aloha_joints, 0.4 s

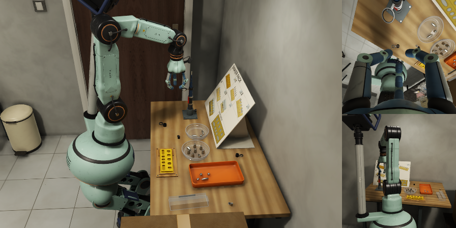R joints -9 -15 117 -1 67 111, 305 45 232, 0 1 -100, -22 -98 -1, 33, tips 0 -25 146, 21 12 146, -21 12 146. Torso joints 161. Base. Camera -214 -1216 987, 30 77 -56, 93 -36 0
[-0.149, -0.263, 2.042, -0.022, 1.165, 1.945, 0.23, 0.000, -0.025, 0.146, 0.021, 0.012, 0.146, -0.021, 0.012, 0.146, 0.161, 0.000, 0.000, 0.000]

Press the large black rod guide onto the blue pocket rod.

[-0.134, -0.292, 2.338, -0.022, 0.895, 2.189, 0.24, 0.000, -0.024, 0.147, 0.021, 0.012, 0.146, -0.021, 0.013, 0.147, 0.161, 0.000, 0.000, 0.000]
